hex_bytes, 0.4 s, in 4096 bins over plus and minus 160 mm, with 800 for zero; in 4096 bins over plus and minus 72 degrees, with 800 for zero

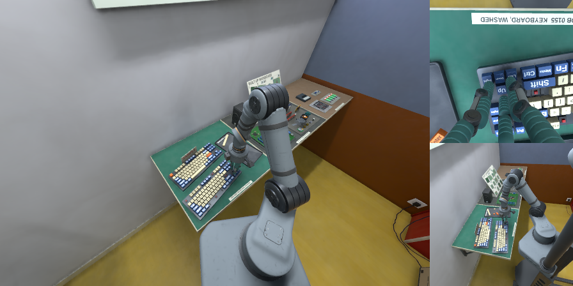R 118 748 461, 0 100 0, -15 0 -99, 23. Base. Camera 791, 0 74 67, 100 0 0

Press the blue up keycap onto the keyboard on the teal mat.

8017FE7D1800800800D1F800800800
